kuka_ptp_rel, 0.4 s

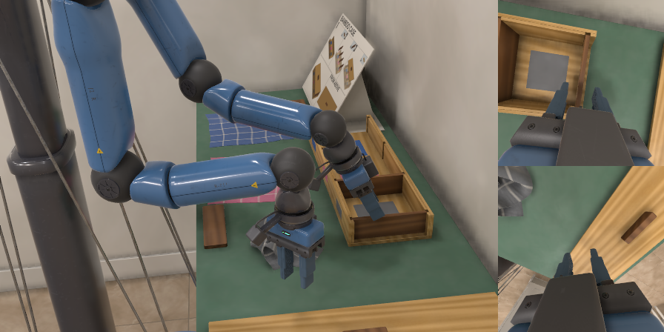R joints 16 -7 109 0 -102 -61, 380 -300 108, 0 0 -100, 71 -71 0, 36. L joints -35 23 62 -16 -64 38, 583 -69 91, 45 -1 -89, -2 -100 -1, 47. Torso joints 805. Base. Camera 280 -1188 825, 3 88 -47, 100 -7 -7

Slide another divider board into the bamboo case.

R: PTP_REL {A1 0.03, A2 0.10, A3 -0.17, A4 0.01, A5 0.03, A6 -0.02}
L: PTP_REL {A1 -0.61, A2 -8.90, A3 15.35, A4 5.50, A5 -7.94, A6 -17.18}
L: GRIP(73.6)
